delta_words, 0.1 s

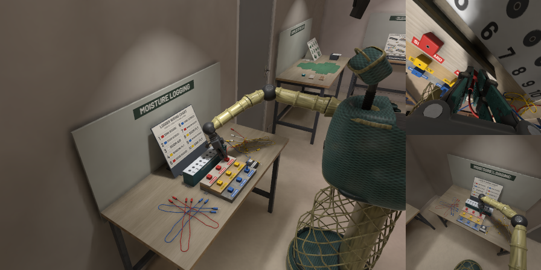R 93 1056 1468, 39 92 -3, 8 0 100, 11. Base. Camera 1166, -2 52 86, 100 5 0

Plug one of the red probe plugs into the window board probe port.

R right 0 tipleft 1 close 11 B500500500
